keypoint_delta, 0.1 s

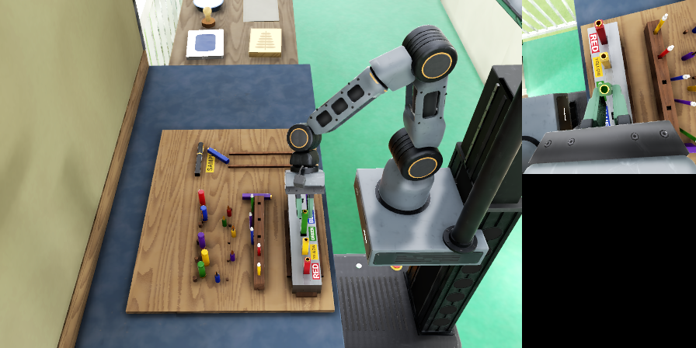R 98 966 771, 0 78 -63, -100 1 0, 14. Base. Camera 1088, -1 73 68, 100 1 0

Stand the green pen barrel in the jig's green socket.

R500512501493501500503500500 B500500500
